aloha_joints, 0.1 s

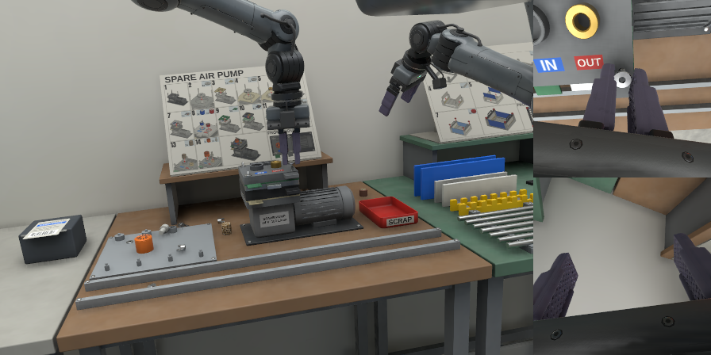R joints -19 2 5 138 -2 -81 -15, 416 -288 1135, 60 -8 -79, -17 96 -23, 94. L joints 84 24 -110 111 -70 -14 -39, 370 91 1053, 0 0 -100, -57 -82 0, 17. Torso joints 642. Base. Camera -491 621 1268, 85 -46 -24, -49 -87 -9
[1.458, 0.420, -1.927, 1.933, -1.226, -0.241, -0.687, 0.18, -0.331, 0.034, 0.082, 2.401, -0.037, -1.422, -0.261, 1.00, 0.642, 0.000, 0.000, 0.000]

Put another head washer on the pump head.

[1.447, 0.418, -1.933, 1.922, -1.217, -0.251, -0.697, 0.12, -0.331, 0.034, 0.082, 2.401, -0.037, -1.422, -0.261, 1.00, 0.642, 0.000, 0.000, 0.000]
